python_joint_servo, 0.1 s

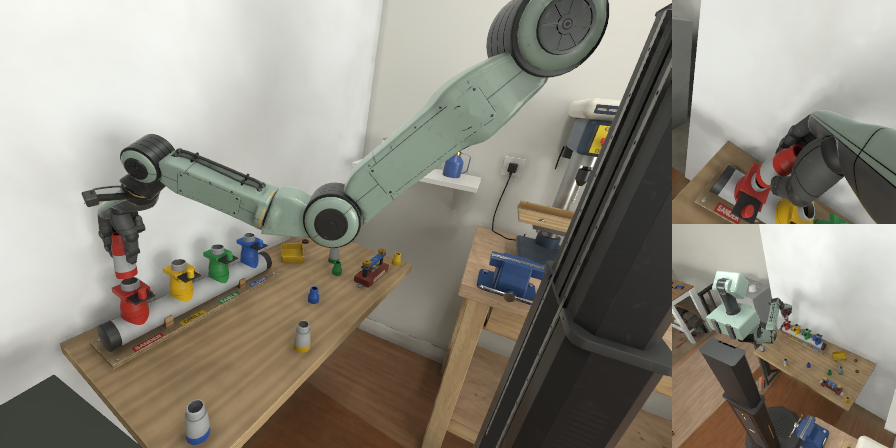R joints -20 35 72 -18 -75 30, 770 203 236, -1 0 -100, 98 -18 -1, 27, tips 19 34 148, 31 82 150, 8 78 149, -13 51 67. Torso joints 799. Base. Camera 120 588 610, 35 -85 -38, -90 -41 10
arm.servo_j([-0.349, 0.612, 1.257, -0.320, -1.311, 0.526])
arm.gripper.move(0.027)
arm.move_thumb(0.019, 0.034, 0.148)
arm.move_index(0.031, 0.082, 0.150)
arm.move_middle(0.008, 0.078, 0.149)
arm.move_ring(-0.013, 0.051, 0.067)
torso.move(0.799)
base.move(0.000, 0.000, 0.000)

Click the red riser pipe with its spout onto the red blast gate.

arm.servo_j([-0.350, 0.607, 1.252, -0.324, -1.296, 0.533])
arm.gripper.move(0.012)
arm.move_thumb(0.022, 0.057, 0.140)
arm.move_index(0.029, 0.069, 0.146)
arm.move_middle(0.008, 0.067, 0.145)
